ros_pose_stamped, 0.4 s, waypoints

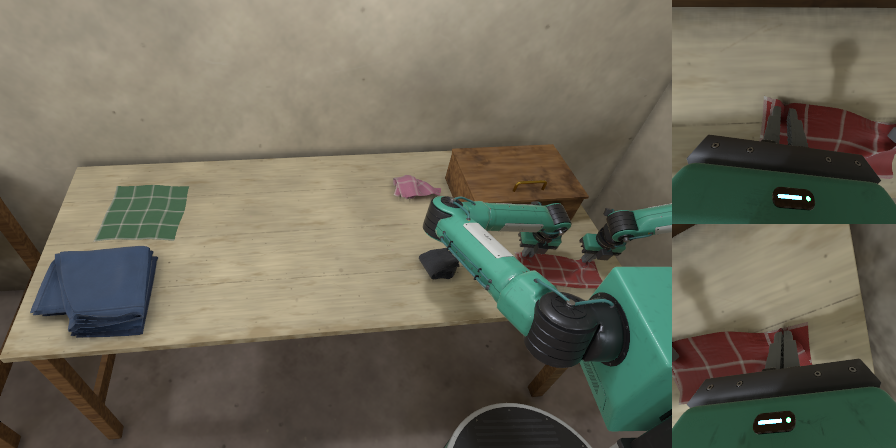R 543 -167 25, 20 -2 -98, -10 -99 0, 2. L 567 19 25, 20 -3 -98, -11 -99 1, 11. Base. Camera -351 712 1169, 67 -5 -74, -3 -100 3
right_pose: {position: {x: 0.5430, y: -0.1675, z: 0.0248}, orientation: {x: 0.993, y: -0.052, z: 0.103, w: 0.005}}
right_gripper: {position: 0.0016}
left_pose: {position: {x: 0.5671, y: 0.0190, z: 0.0254}, orientation: {x: 0.993, y: -0.056, z: 0.100, w: 0.011}}
left_gripper: {position: 0.0106}
base: {forward: 0.0000, left: 0.0000, turn_left: 0.000}

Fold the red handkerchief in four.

right_pose: {position: {x: 0.5424, y: -0.1764, z: 0.0250}, orientation: {x: 0.993, y: -0.054, z: 0.103, w: 0.006}}
right_gripper: {position: 0.0296}
left_pose: {position: {x: 0.5688, y: 0.0285, z: 0.0245}, orientation: {x: 0.993, y: -0.056, z: 0.104, w: 0.012}}
left_gripper: {position: 0.0297}
base: {forward: 0.0001, left: 0.0002, turn_left: 0.000}
